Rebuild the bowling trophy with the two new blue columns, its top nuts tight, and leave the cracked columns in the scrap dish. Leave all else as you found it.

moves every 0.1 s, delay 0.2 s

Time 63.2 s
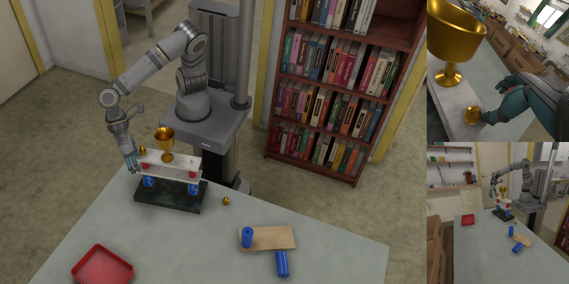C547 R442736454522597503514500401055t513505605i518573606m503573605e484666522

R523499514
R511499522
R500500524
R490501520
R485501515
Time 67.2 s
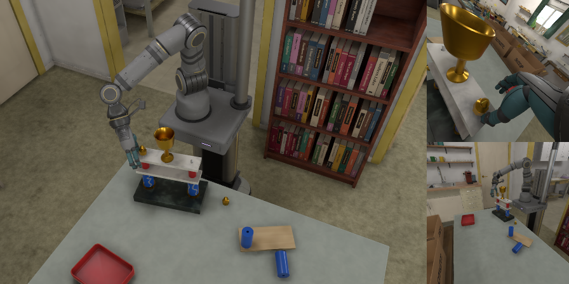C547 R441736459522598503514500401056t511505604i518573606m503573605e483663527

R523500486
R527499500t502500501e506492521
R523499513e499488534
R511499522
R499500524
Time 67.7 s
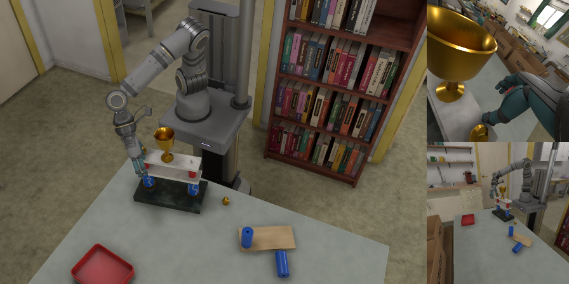C547 R449736452522598503514500401055t512506604i518573606m503573605e486665524

R490500521
R485500515
R482500508t498499499
R481500502t497500499
R485500502t497501499
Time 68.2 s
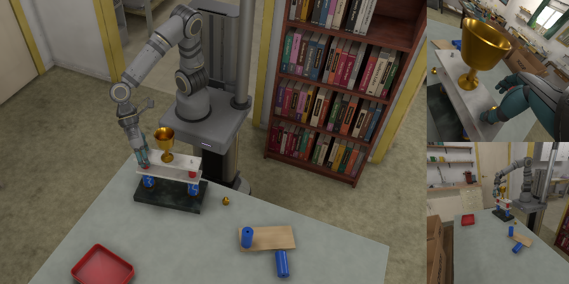C547 R448736461522597503514500401056t515505605i518573606m503573605e480661537

R490500505
R495500505t499501500
Rt501500501
R499500501
hold
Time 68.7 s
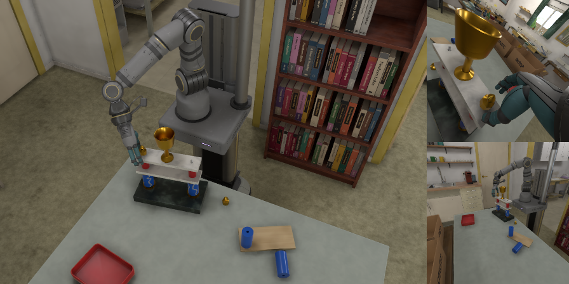C547 R443736463522597503514500401055t511505604i518573606m503573605e482662532

hold
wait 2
R501498503501504503500t500503500i500496500m500495500e479495535
R503501504502507505500e462496558
R504500505500510507500i500496500m500495500e459500565
R503499504499513510500t500503500i500495500m500495500e476504551
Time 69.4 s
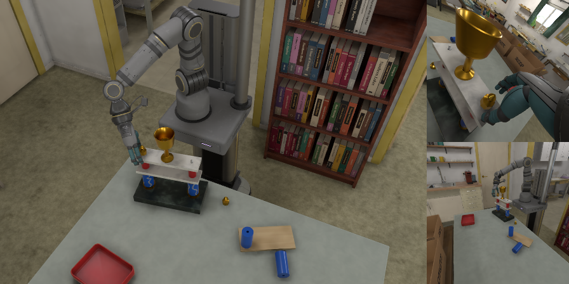C547 R443736464520598504512501401052t513506605i518572606m503571606e481661535

R504496504499515512500t500503500m500495500
R506496505499516513500t500503500i500495500m500495500
R506497505500514512500t500504500i500495500m500494500
R504499503500508508500i500494500m500495500
R502500501500502504500t500504500i500494500m500494500
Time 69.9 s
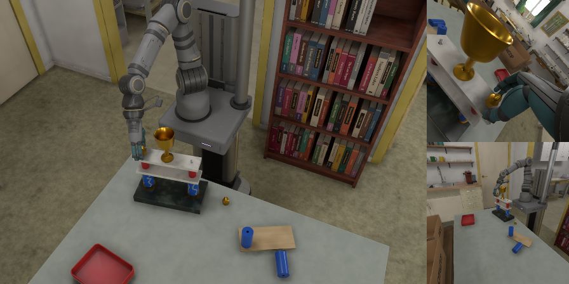C547 R445736466505600500491501400041t512510605i518565606m504564605e471662558

R500500500500497501500t500505500i500494500m500494500
R499500500500496500500t500505500i500494500m500494500
R499500499500496500500t500505500i500494500m500494500
R499500499500496500500t500506500i500494500m500494500
R500500500500496499500t500506500i500499500m500500499
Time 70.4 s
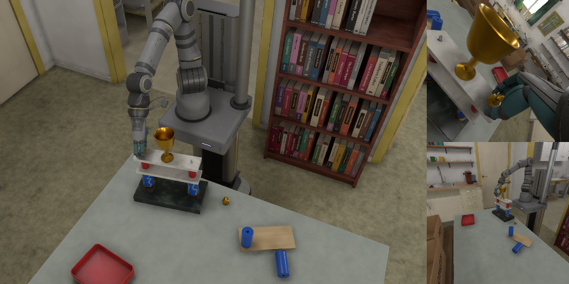C547 R445735467500600500489500401027t513516605i518556606m504555606e474662561

R500500501500496499500t500506499m500501499
R500500501500495500500t500506499
R499500500500492500500t500502499i500496499m500498499
R499499500501483500500t501506499i499491498m500495499
R499498500501472500500t501511497i499488496m500493498
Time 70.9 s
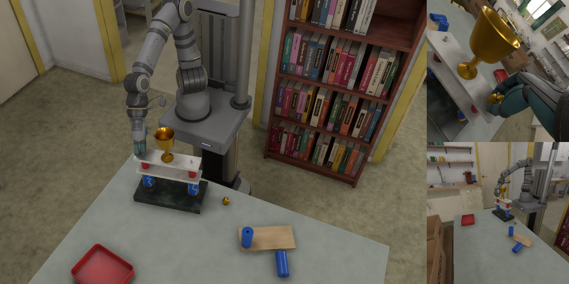C547 R445735467500600500496500400020t512523605i518556606m503555605e472662561

R499497500500465500500t502514496i499488496
R499497500499465500500e480504486
R499498500500476500500
R499499500500488500500
Rt501513496
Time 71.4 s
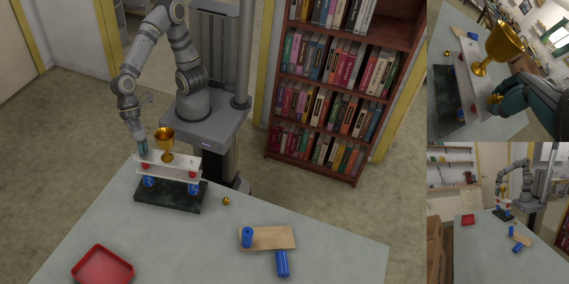C547 R445735467500600500538500407017t513523604i518554605m503553605e466663557

hold
hold
hold
Re506497496
Re512495492
R500500500
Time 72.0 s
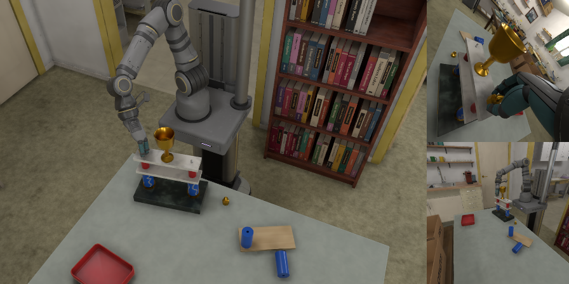C547 R445735467500600500543500410017t512523604i518554605m503553605e464663555

hold
hold
hold
R499493500
R497486500500501500500
